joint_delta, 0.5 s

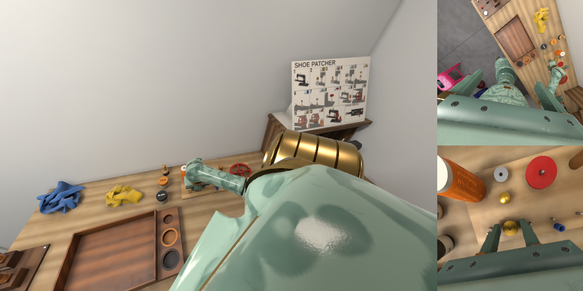R joints 1 26 -6 100 45 -101 88, 383 -378 790, 18 -18 -97, -73 -68 -2, 43. L joints 139 12 -100 77 -91 125 -160, 410 38 1367, 0 0 -100, 0 -100 0, 110. Torso joints 406. Base. Head -60 42. Camera 86 -73 1450, 37 -64 -67, -87 -50 0

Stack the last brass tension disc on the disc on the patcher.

R500500510521517468510478 L500500500501500500500500 B500500500
